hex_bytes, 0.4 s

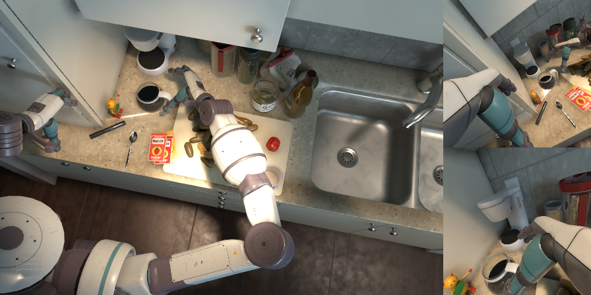R -164 1250 588, -75 66 10, 13 0 99, 119, tips 21 -14 152, 30 130 154, 6 130 155. L -441 1048 382, 0 100 0, -19 0 -98, 119, tips 21 14 152, 30 -130 154, 6 -130 154. Camera 1379, 1 96 29, 100 -2 0

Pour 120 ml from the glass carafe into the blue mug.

7CD8108DB80F80E8000008008008008008008008008008007FD7FF8008008007FF000800800800800800800800800800
